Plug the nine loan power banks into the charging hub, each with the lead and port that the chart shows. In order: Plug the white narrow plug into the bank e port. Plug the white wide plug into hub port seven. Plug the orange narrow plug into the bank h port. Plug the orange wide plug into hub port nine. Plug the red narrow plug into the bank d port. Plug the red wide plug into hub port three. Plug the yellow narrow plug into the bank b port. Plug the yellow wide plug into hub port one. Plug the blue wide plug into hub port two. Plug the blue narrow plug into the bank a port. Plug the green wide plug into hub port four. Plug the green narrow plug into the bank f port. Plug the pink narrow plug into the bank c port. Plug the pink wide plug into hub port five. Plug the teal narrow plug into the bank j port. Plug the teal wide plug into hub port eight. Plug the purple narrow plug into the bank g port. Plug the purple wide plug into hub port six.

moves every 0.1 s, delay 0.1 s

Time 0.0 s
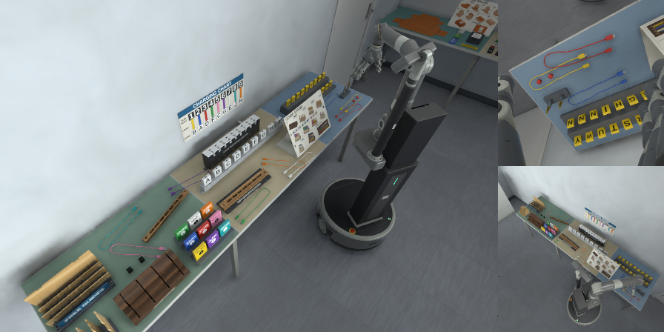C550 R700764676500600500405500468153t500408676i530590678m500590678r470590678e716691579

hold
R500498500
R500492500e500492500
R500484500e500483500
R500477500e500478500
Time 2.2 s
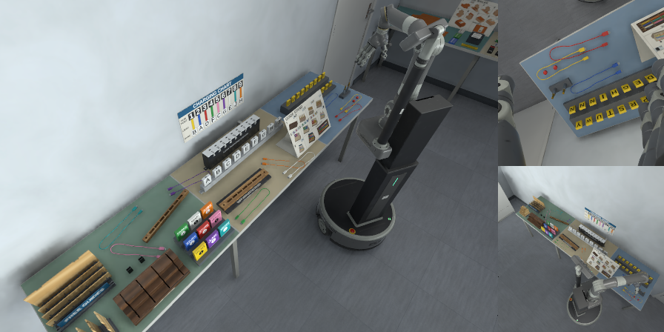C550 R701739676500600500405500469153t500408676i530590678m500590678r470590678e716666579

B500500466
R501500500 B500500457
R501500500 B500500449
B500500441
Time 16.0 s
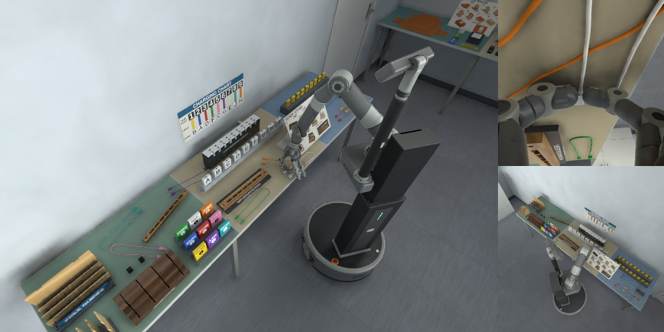C550 R563856543480592467571491430003t500485658i530622659m500511660r470622660e616702556

Rt500505500
Rt500502498i500502498m500496497
Rt500503497i500500499m500495496r500500499
Rt500503497i500499501m500494496r500499501
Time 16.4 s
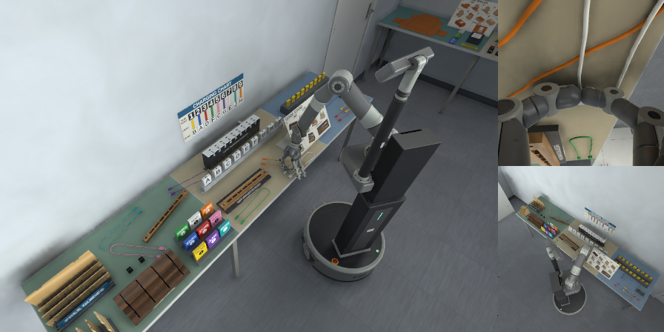C550 R563856543480592467571491430000t500488659i530622660m500508661r470622660e616702556

Rt500504498i500499501m500494497r500498501
Ri500499500m500493497r500499500
Rt500504498i500498501m500492497r500498501
Rt500505498i500498502m500492496r500495504
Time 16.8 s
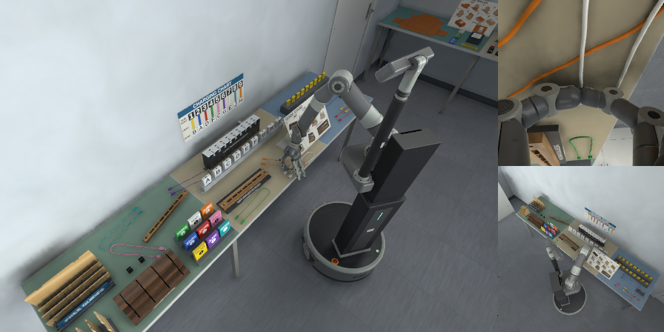C550 R563856543480592467571491430000t500488658i530619662m500507660r470618663e616702556

Rt500502498i500501500m500496497r500497502
Rt500495500i500504497m500506499r500503498
Rt500488500i500506494m500514500r500509493
Rt500488501i500505496m500514501r500510492
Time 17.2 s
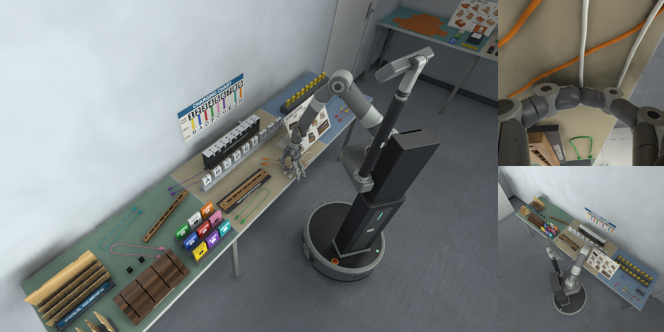C550 R563856543480592467571491430000t500488657i530619662m500508659r470615665e616702556

Rt500491500
Rt500496500i500505496
Ri500505496
Ri500503497
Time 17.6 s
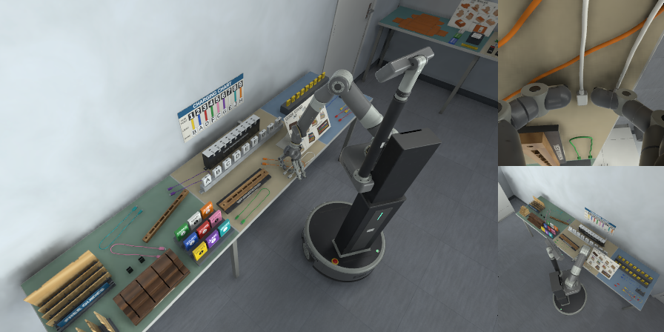C550 R563856543480592467571491430021t500477658i530622660m500521660r470624658e616702556

hold
Ri500502498
R499502499
R498503498
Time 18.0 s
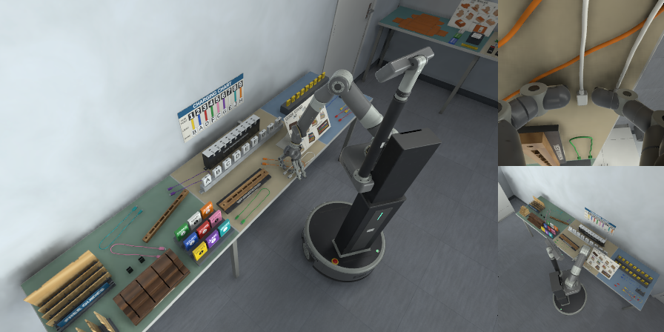C550 R563856543480592467571491430022t500476658i530622660m500522660r470623658e616702556

hold
R500501499
hold
R501501500
